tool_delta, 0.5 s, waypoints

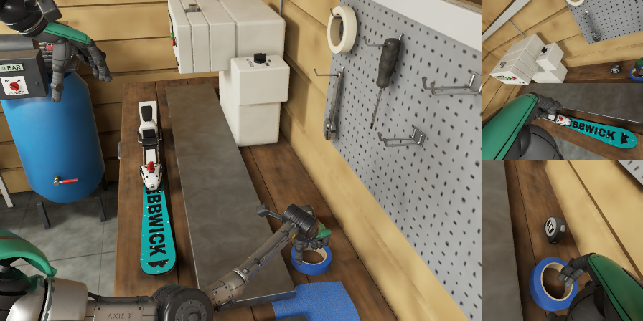R 170 806 787, 0 100 -1, 50 1 86, 47, tips 15 16 124, 24 78 125, 6 78 125, -10 40 66, -21 39 60. L -303 318 746, 0 100 0, -54 0 -84, 96, tips 15 12 123, 21 -106 124, 4 -106 125, -13 -107 122, -28 -104 102. Camera 848, 0 55 84, 100 0 0

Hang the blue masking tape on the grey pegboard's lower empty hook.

R496503530499500505493t500507499i500498500m500497499r500500499l500500499 L500500500
